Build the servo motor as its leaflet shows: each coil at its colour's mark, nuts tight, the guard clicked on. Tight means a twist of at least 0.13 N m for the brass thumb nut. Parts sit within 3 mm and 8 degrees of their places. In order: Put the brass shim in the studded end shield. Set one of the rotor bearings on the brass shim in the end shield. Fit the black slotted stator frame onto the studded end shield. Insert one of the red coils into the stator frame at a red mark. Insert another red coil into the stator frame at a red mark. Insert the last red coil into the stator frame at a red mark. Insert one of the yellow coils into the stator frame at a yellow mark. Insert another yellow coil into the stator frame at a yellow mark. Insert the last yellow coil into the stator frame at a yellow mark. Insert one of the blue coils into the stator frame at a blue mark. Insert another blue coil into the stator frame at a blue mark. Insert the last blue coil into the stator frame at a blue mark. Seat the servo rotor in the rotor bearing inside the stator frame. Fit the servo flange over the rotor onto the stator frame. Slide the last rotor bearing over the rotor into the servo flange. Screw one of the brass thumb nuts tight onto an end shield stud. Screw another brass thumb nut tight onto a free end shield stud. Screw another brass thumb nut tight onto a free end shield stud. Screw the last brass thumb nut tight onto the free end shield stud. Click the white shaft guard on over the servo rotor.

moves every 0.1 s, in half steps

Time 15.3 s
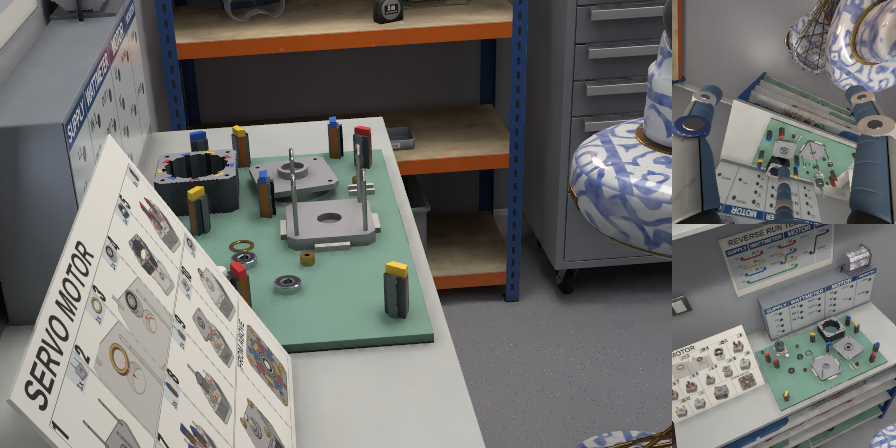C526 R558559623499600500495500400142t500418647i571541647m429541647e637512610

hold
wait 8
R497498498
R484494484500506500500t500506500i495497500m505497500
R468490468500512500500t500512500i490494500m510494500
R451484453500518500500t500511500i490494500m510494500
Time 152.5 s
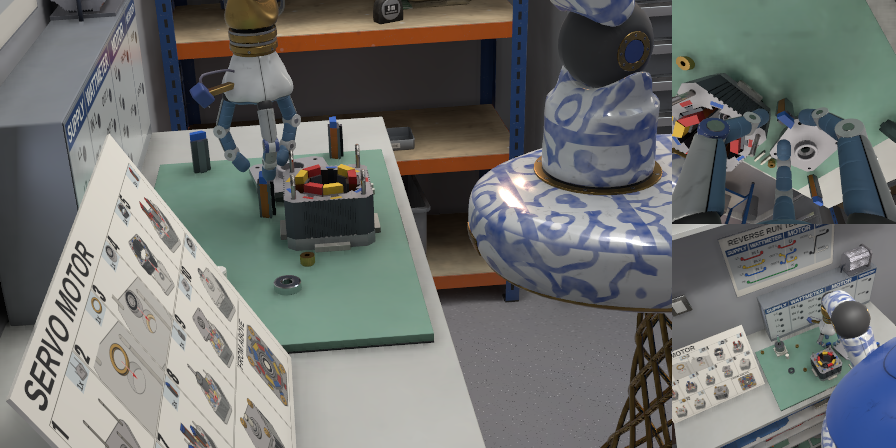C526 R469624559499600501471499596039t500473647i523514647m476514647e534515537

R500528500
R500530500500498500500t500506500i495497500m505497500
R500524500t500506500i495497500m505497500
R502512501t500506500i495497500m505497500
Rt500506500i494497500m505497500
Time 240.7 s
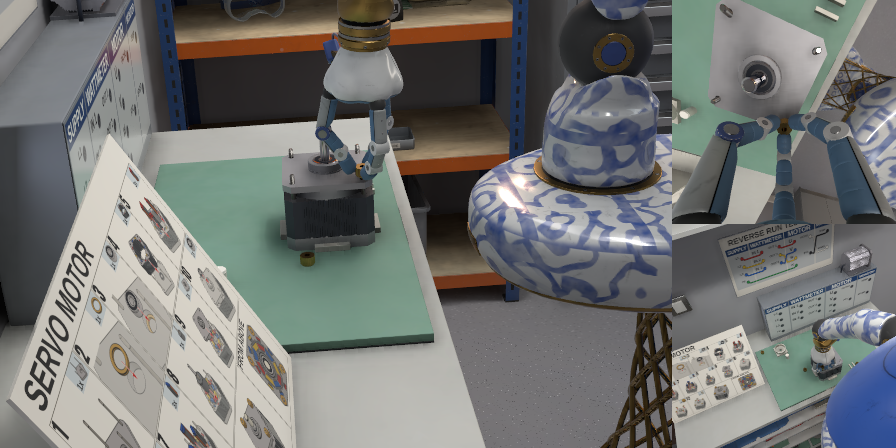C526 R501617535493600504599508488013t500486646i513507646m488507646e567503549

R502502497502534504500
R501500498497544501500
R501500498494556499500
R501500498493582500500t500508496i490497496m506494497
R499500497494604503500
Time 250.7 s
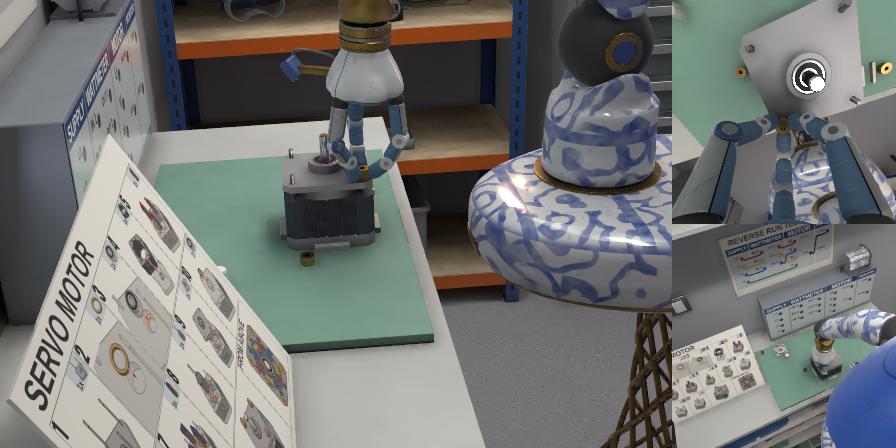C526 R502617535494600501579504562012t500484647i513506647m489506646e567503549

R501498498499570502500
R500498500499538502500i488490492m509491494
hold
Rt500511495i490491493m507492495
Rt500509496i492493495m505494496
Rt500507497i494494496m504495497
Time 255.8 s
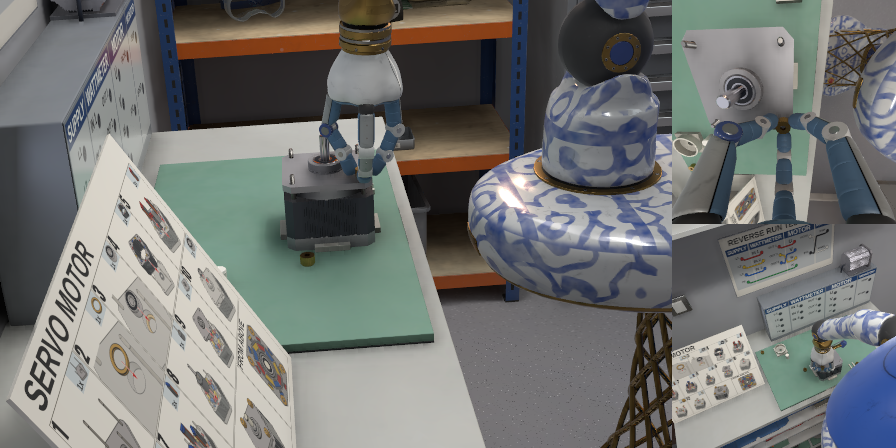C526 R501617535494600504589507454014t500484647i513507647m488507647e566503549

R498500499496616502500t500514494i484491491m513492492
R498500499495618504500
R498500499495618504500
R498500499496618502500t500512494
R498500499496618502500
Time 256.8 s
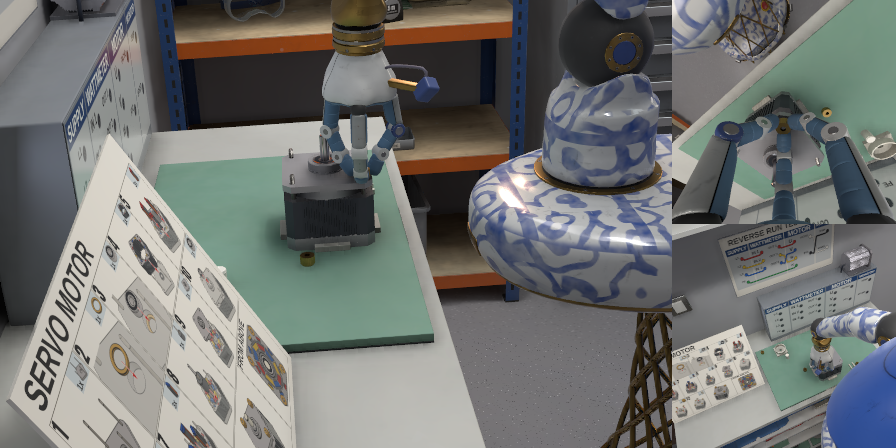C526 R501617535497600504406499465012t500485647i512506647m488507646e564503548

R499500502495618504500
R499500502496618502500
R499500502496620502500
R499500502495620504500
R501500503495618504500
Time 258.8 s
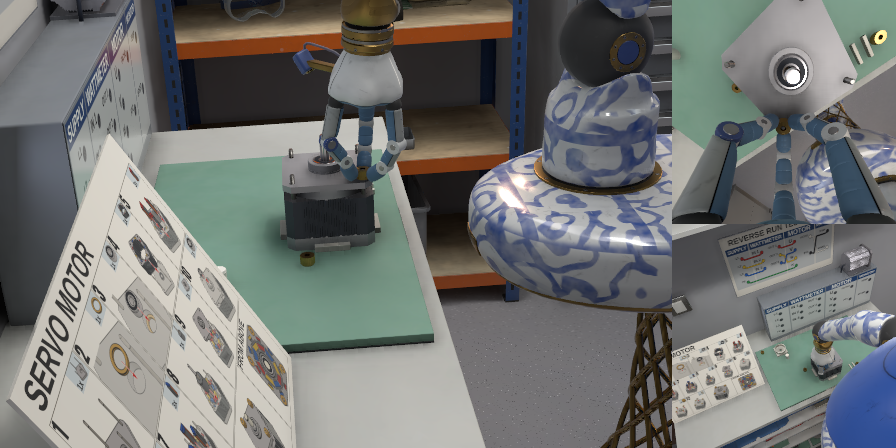C526 R501617535492600504589505545014t500484647i512507647m487507647e567503549

R500498500502494501500t500499500i501500500m499501500
R500498500501474498500t500498499i502500499m499501499
R500498500505446496500t500498499i502501499m499501499
R498498499506416494500t500497499i503502499m497502499
R498498499506394494500m498501500
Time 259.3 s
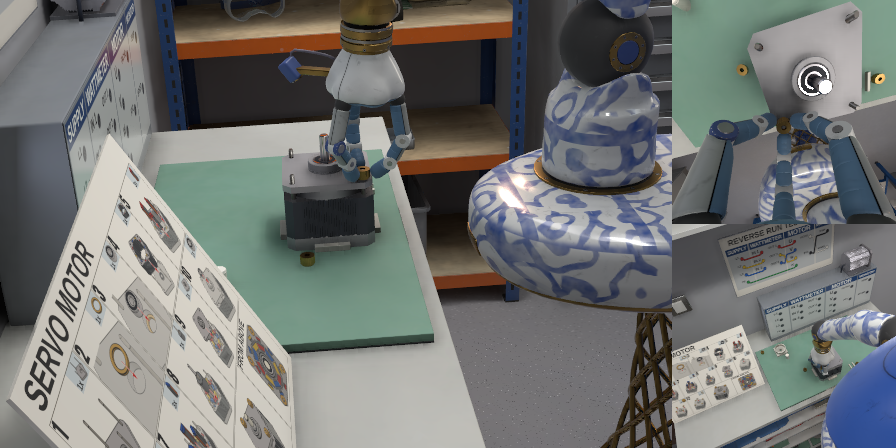C526 R501617535493600505558500581020t500481646i515509646m485509646e567503549

R499498502507384495500t500499500i503501500
R499500502507382495500i501501500
R500500500506382494500m499501500
R498500499506382494500
R500498500507382495500
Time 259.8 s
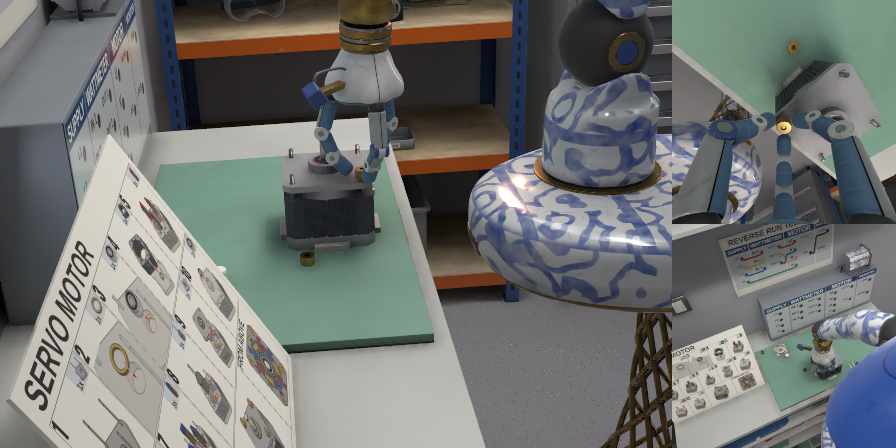C526 R501617535493600504465494593023t500480646i517510646m484510646e567503549

R500500500508382493500
R500500500508382493500
R498500499507382492500
R500498500506382494500
R500500500506382494500
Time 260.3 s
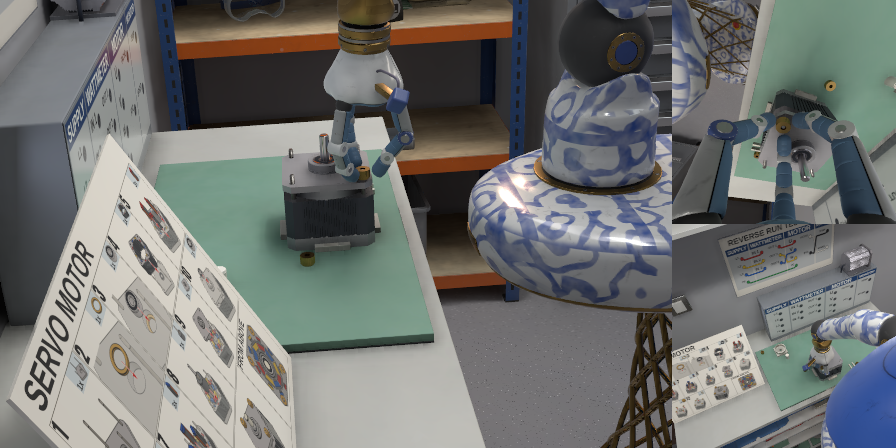C526 R501617535494600505401493510023t500480646i517510646m483510646e566503549

R500500500507382495500
R498500499508382493500
R501500498508382493500
R501500498508382493500
R500500500506382494500
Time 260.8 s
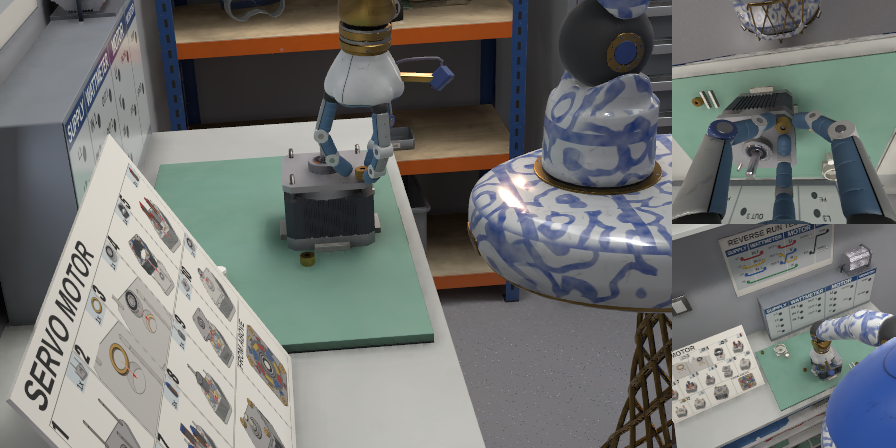C526 R501617535493600506455502410023t500480646i517510646m483510646e566503548

R500500500506382494500
R502500501507382495500
R502498501507380495500
R500498500508380493500
R500500500508382493500
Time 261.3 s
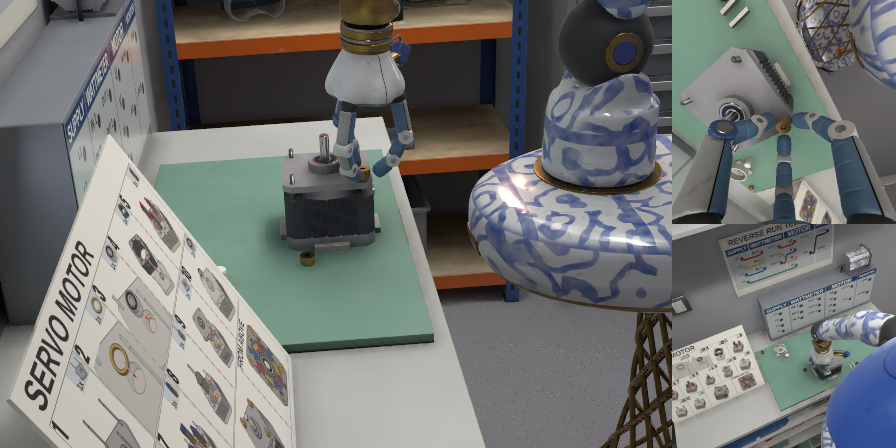C526 R501617535493600506560509421023t500480646i517510646m483510646e567503549

R500500500507382495500
R502500501507386495500
R502500501506406494500
R499502502505430496500
R499502502501460498500
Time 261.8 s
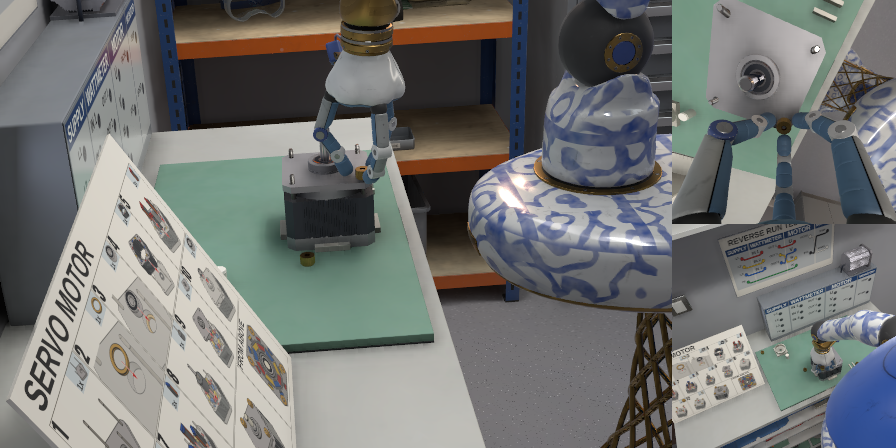C526 R501617535493600505599508493023t500480646i517510646m483510646e567503549

R500500500500486500500
R500500500
hold
Rt500502500i498499500m501499500
R502500501498504499500t500504500i496498500m503498500
R502502501498508499500t500504500
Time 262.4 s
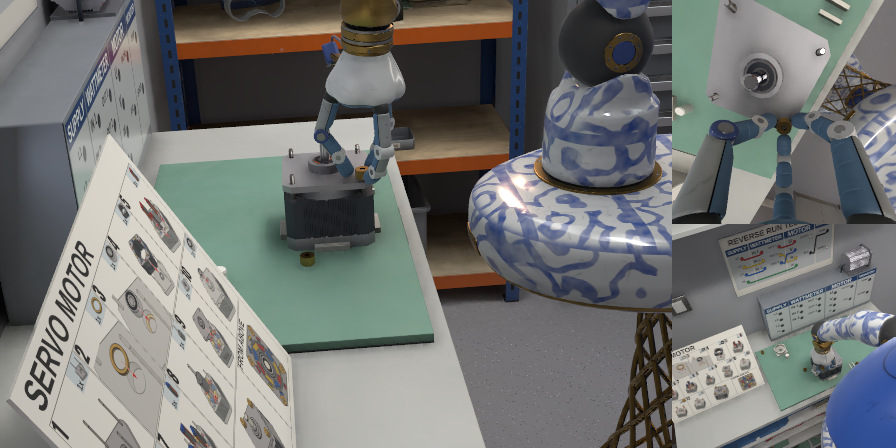C526 R501617535492600505600508495022t500481646i516510646m484510646e567503549

R502502501497508498500t500504500i496498500m503498500
R502500501497512498500t500499500i496497500m503498500
R500500500497530501500t500499500i500499500m503498501
R501500498497554501500i501500500m504498501
R499500497496582502500t500506498i495498497m503498498
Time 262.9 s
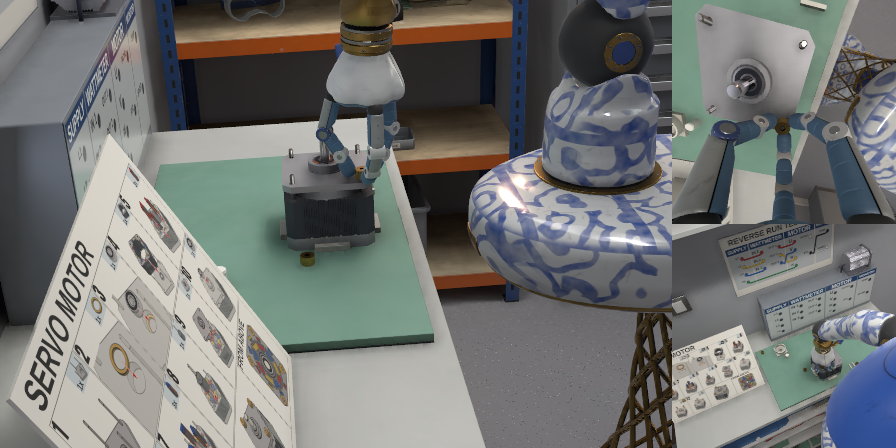C526 R502618535494600503595507470016t500482647i514507647m488508647e566503549

R498500499496606502500t500510496i489494494m508495494
R498500499496616502500t500513494i485492492m511492491
R498498499496618502500i487493493
R498498499496618502500m510491493
R498498499496618502500t500511495
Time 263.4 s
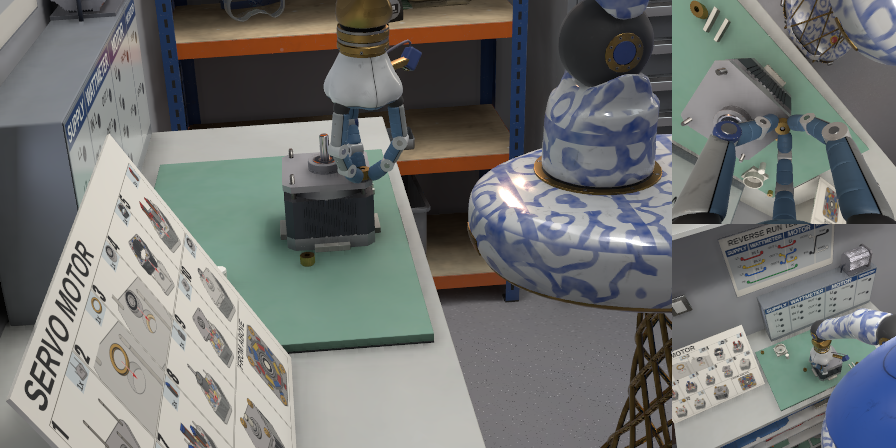C526 R501618535496600505522505403012t500484646i512506646m489508646e565503548

R497498501498620503500i488493493
R497498501497620505500
R497498501495618504500
R499498502495618504500
R499498502495618504500
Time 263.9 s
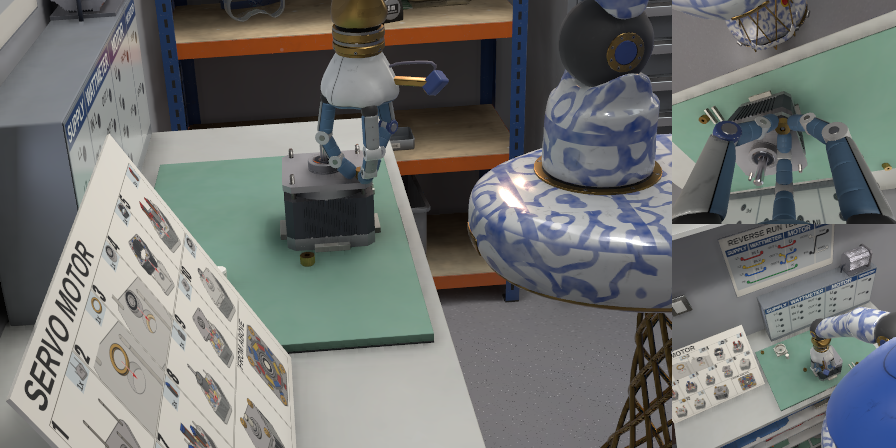C526 R501618535497600504423501436012t500484646i512506646m489507646e563503548

R499498502495618504500
R499498502495618504500
R501498503496620502500
R501498503496620502500
R501498503495618504500
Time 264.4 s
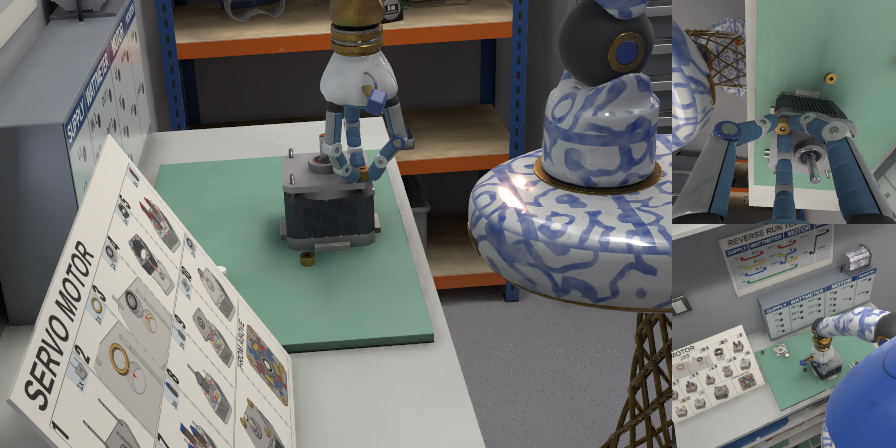C526 R501618535498600502405497530012t500484646i512506646m489507646e563504548

R502498501497618505500
R502498501498618503500
R502498501496618502500
R503498502495618504500i488492493m510490493
R504498500497618505500
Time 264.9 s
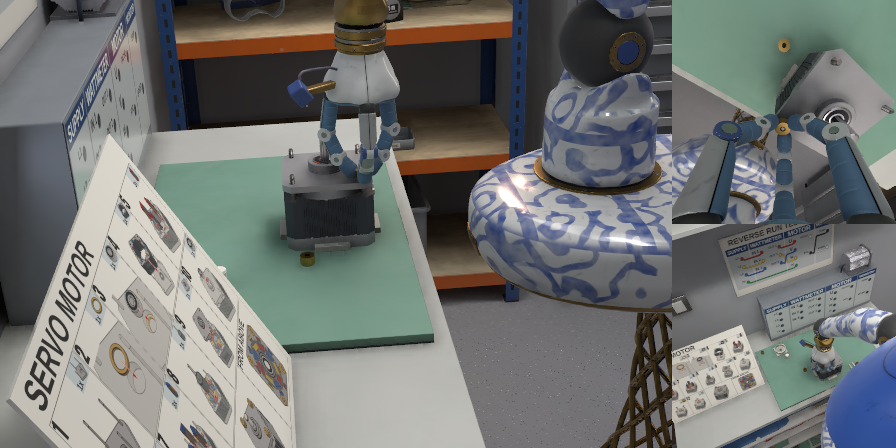C526 R501618536496600501484499599012t500484646i511507646m488507646e565503549

R503498499498620503500
R503498499496620502500
R501498498495614504500
R501498498498594503500
R501498498499570502500
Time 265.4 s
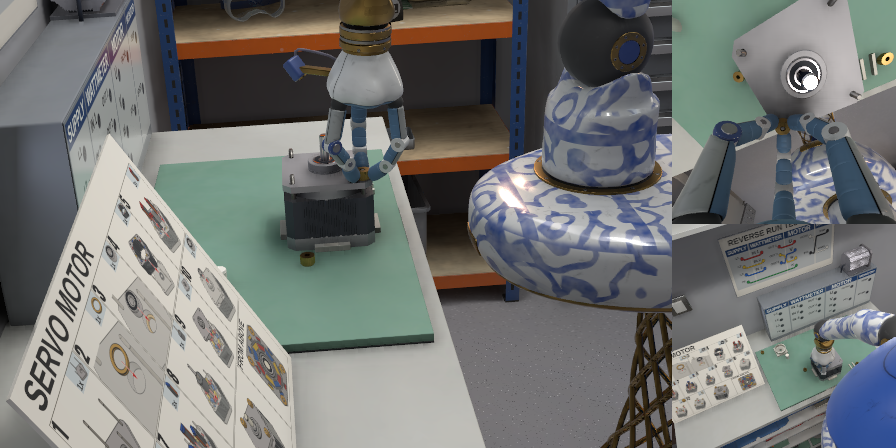C526 R502618535494600502583504556012t500484646i512506646m488507646e566503549

R501498498499538502500
hold
hold
R500498500502494501500t500508496i491493495m507493495
R498498499505492503500t500503499i497498499m503498499
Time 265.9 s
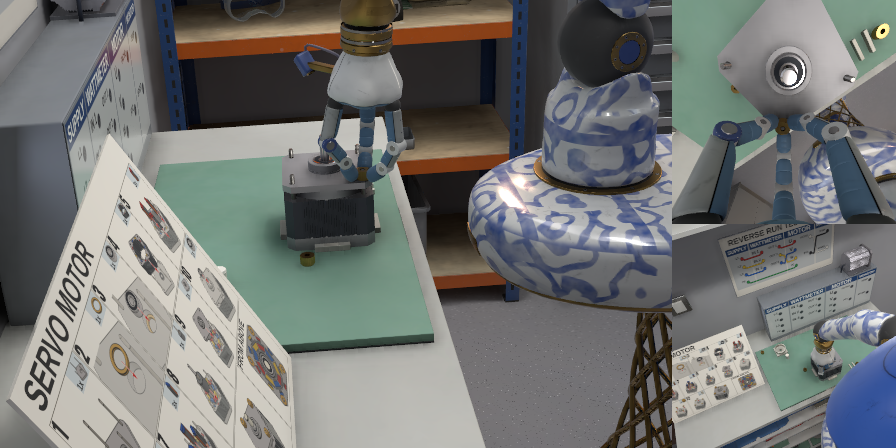C526 R502618535493600502591505541012t500484646i512506646m488507646e567503549

R498498499505494503500t500499500i501500500m499500500
R500498500502494501500i501500500m499501500
R500496500501476498500t500498499i502500499m499500499
R498494499505452496500t500498499i502501499m498501499
R498496499506422494500t500498500
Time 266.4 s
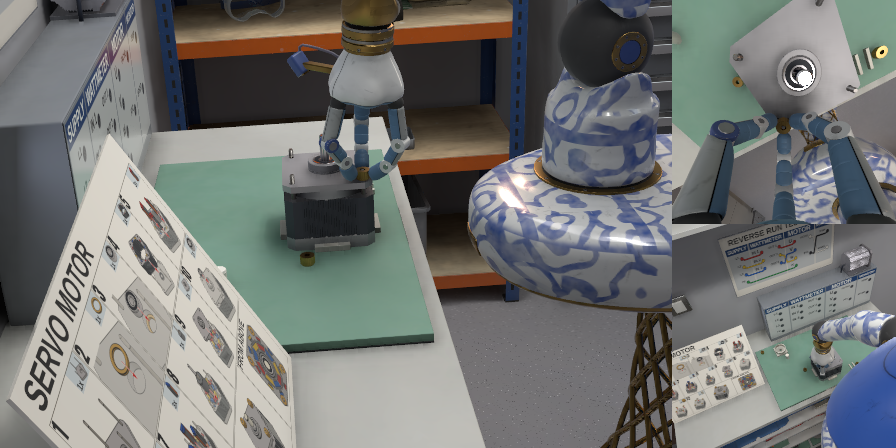C526 R501617535492600505580503560018t500482646i514508646m486508646e567503549

R500500500506398494500
R499500502506388494500i501501500
R499500502506386494500i502501500m499501501
R500500500506386494500m498501501
R500498500507386495500i501501501
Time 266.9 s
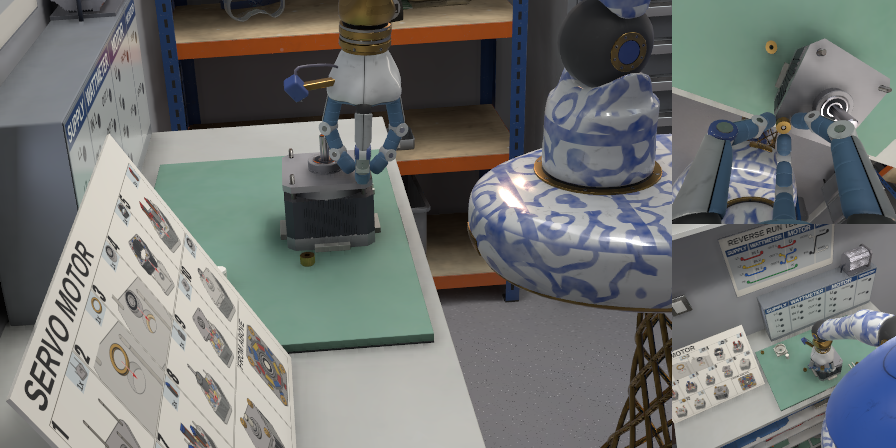C526 R501617535493600504492495600022t500480646i516509646m484509646e566503548

R498498499507386495500
R498500499506386494500
R500500500506386494500
R500500500506386494500
R500500500508386493500
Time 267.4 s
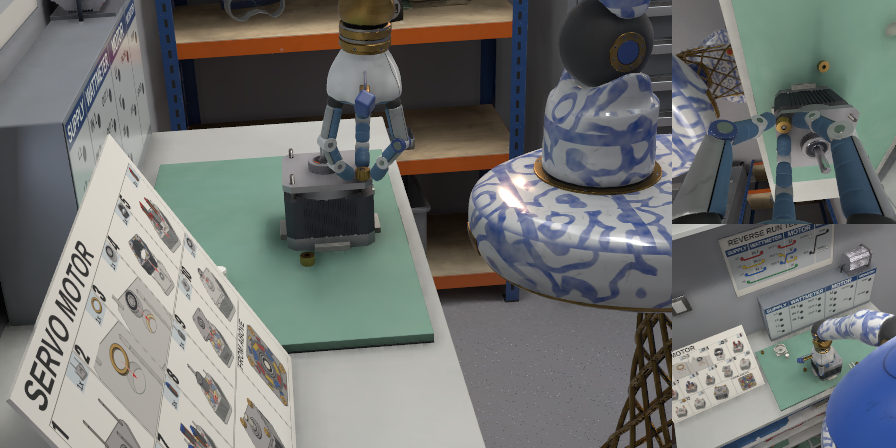C526 R501617535493600505414492550023t500480646i517510647m483510646e566503548

R498500499508386493500
R500500500506386494500
R500500500506388494500
R500498500507388495500
R501498498507386495500
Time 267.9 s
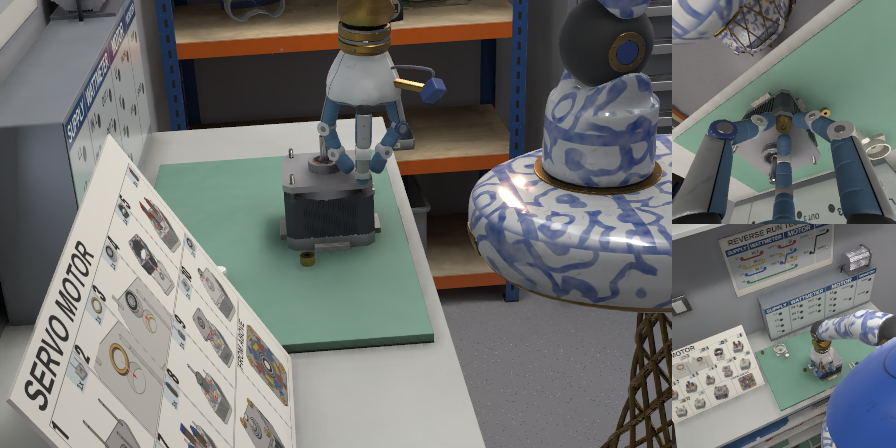C526 R501617535493600506420498441023t500480646i517510647m483510646e566503548

R501500498507386492500
R500500500507386492500
R500500500507386495500
R502500501507386495500
R502500501507386495500
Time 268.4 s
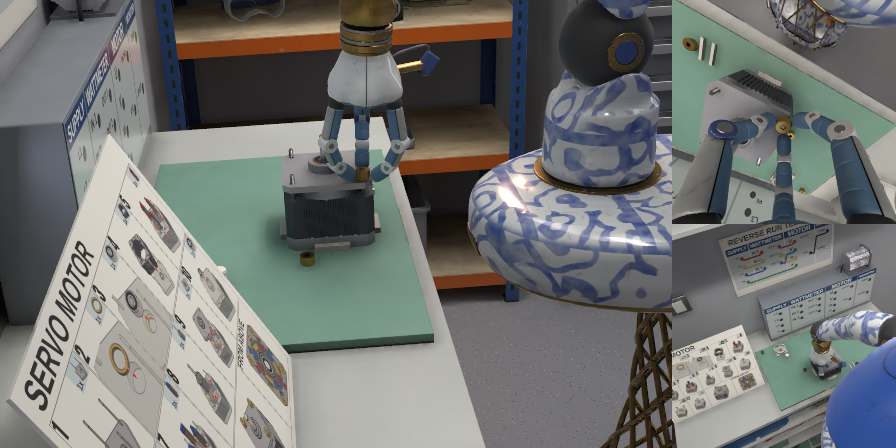C526 R501617535493600506513507401023t500480646i517510647m483510646e566503548

R500500500506386494500
R500498500506386494500
R500500500507390495500
R500502500507410495500
R502504501505436496500
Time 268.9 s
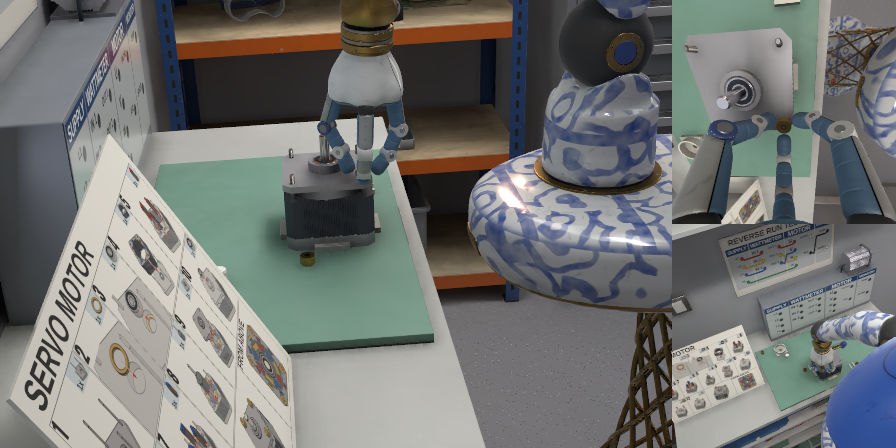C526 R501617535493600506590509457023t500480646i517510647m483510646e566503548

R500502500501466498500
R500500500500488500500
hold
hold
R502500501500504500500t500505500i495497499m503498500
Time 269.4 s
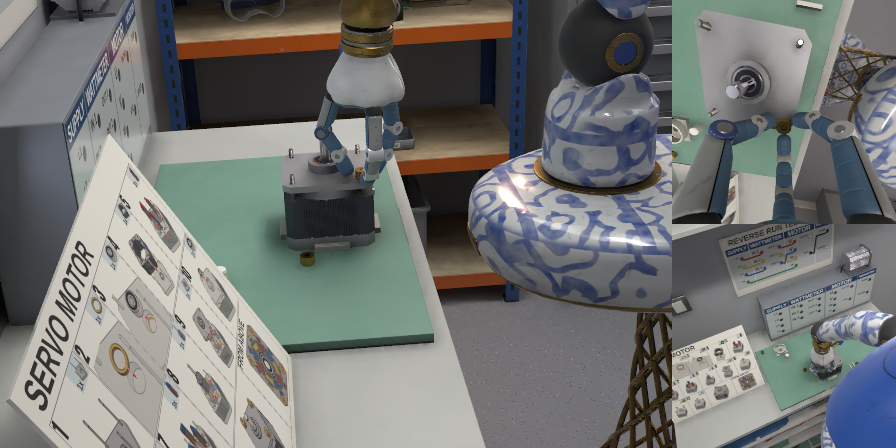C526 R501618535493600505596509472023t500480646i517510647m483510646e566503549

R502500501498508499500
R500500500497508498500t500505500i495497500m503498500
R500500500497512498500t500499499i496498500m504498500
R500500500497530501500t500499499i501500500
R500500500497552501500m504498500
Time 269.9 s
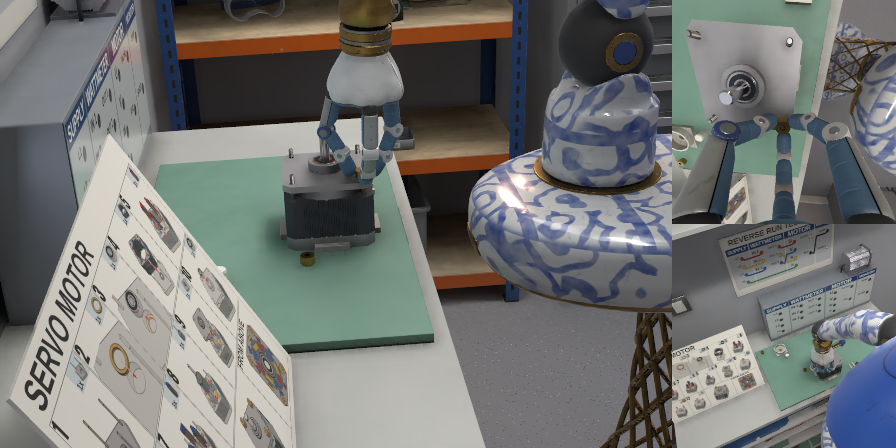C526 R502618535494600504591507459016t500482647i513507647m487508647e566503549

R498500499496580502500t500504499i496498498m502499499
R498500499496602502500t500509497i490494495m507495495
R498498499496612502500t500512495i485492492m512492492
R498498499496614502500i485492492m512492492
R498500499498616503500
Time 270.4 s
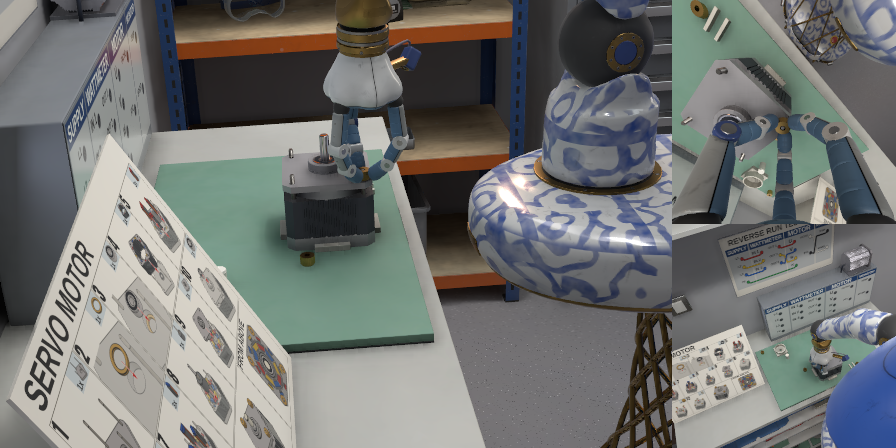C526 R501618535495600505523505403013t500484646i512507646m489507646e565503548

R498500499498616503500
R497498501495616504500
R497498501495616504500
R497498501495614504500
R499498502495610504500
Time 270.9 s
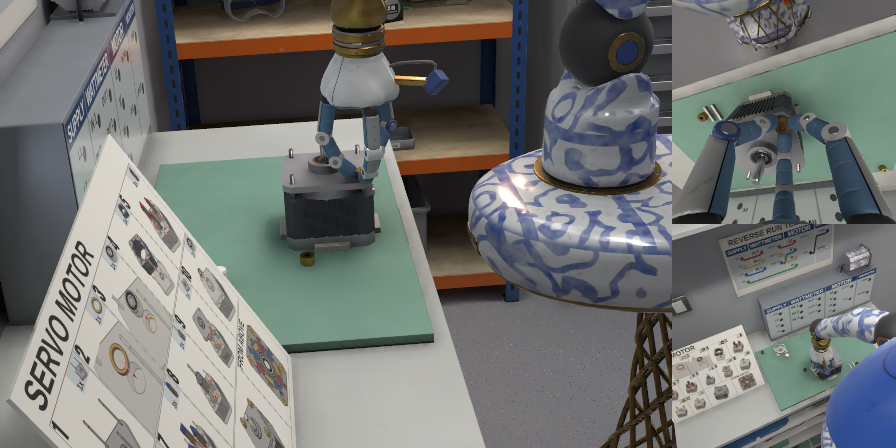C526 R501618535497600505433501426012t500484646i512506646m489507646e563504548

R499498502496592502500
R499498502497566501500
R499498502499536502500
R500498500
hold
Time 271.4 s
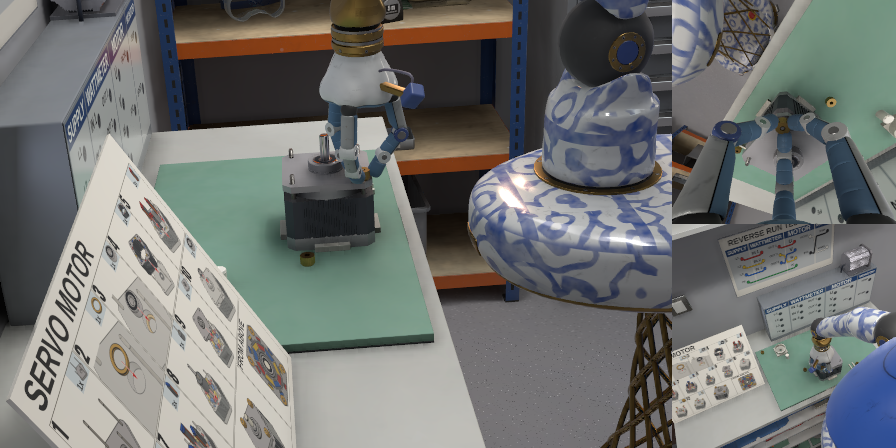C526 R501618535498600503402498480012t500484646i512506646m489507646e563504548

hold
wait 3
Rt500511495i486493492m511493494
hold
hold
R500498500500504500500t500516492i480490488m517489489
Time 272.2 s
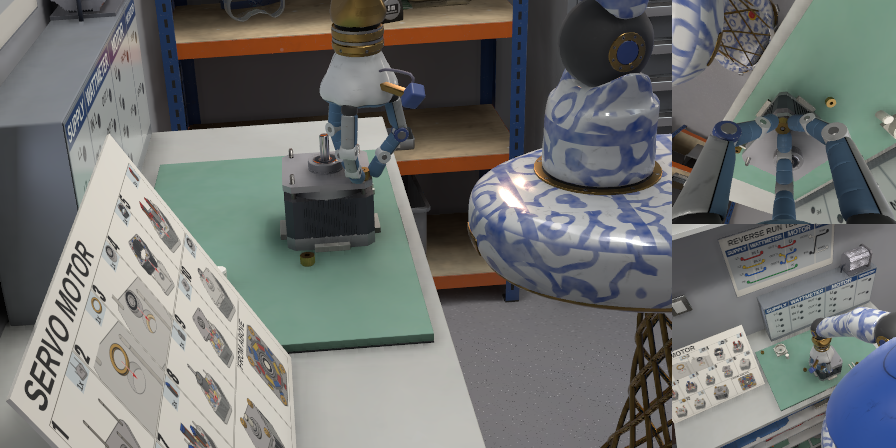C526 R501618535498600503402498479012t500484646i511507646m488507646e563503548

R499498502500508500500t500517490i478488485m520488486
R497498501500510500500t500517491i478488485
R497498501498514499500
R498498503497536501500
R498498503497564501500
